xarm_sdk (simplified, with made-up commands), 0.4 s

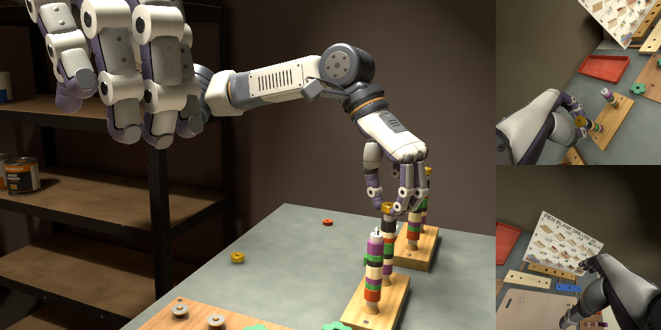R 633 53 356, 0 0 -100, 100 0 0, 96, tips 15 -12 123, 21 106 124, 4 106 125, -13 107 122, -28 104 102. L 536 539 152, -1 0 -100, -100 7 1, 18, tips 16 -31 124, 24 -63 125, 6 -64 125, -10 -41 58, -21 -40 53. Camera 870 -72 387, -70 67 -25, 69 72 0
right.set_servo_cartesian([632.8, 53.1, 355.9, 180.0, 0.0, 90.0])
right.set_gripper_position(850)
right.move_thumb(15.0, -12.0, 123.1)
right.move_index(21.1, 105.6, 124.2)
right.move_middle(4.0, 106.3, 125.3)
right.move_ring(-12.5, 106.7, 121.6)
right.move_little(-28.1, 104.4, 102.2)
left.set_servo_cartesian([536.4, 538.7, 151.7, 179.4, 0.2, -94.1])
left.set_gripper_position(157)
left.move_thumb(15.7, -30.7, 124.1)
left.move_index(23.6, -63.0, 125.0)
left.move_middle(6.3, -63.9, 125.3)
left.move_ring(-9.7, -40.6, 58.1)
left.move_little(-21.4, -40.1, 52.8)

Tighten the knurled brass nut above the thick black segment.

right.set_servo_cartesian([633.1, 53.1, 355.5, 180.0, 0.0, 90.0])
left.set_servo_cartesian([538.0, 540.9, 151.7, 179.9, 0.1, -144.3])
left.set_gripper_position(28)
left.move_thumb(14.6, -43.0, 120.3)
left.move_index(22.8, -57.3, 124.0)
left.move_middle(6.2, -57.5, 123.1)
left.move_ring(-9.7, -41.7, 56.7)
left.move_little(-21.5, -41.5, 51.3)
